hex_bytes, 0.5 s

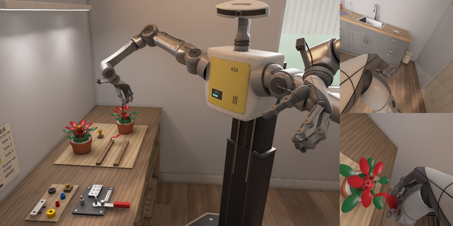R -266 535 1546, 29 93 -20, 37 9 92, 15, tips 15 31 135, 25 77 136, 6 48 125, -12 68 132. L 257 237 541, -77 63 -12, -25 -13 96, 104, tips 9 10 133, 25 -112 135, 6 -113 135, -11 -113 131. Base. Camera 785, 1 37 93, 100 -2 0

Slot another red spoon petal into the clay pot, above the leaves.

8309DA85084F7FF89FFEE800800800800800800800800800800800800804803806800800800000800800800800800800800800800800800800800800800
